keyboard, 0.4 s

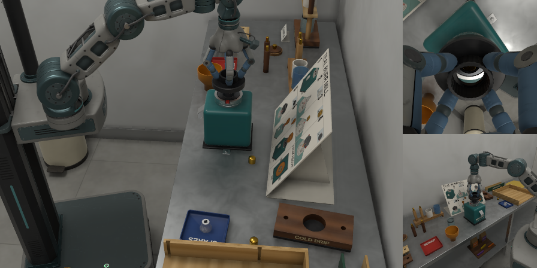R 56 807 1263, 0 100 0, -100 0 0, 51, tips 0 -34 157, 35 0 157, 0 35 157, -35 0 157. Base. Camera 1057, -2 64 77, 100 3 0

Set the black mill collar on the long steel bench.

> d2 r25 s71 e29 x15
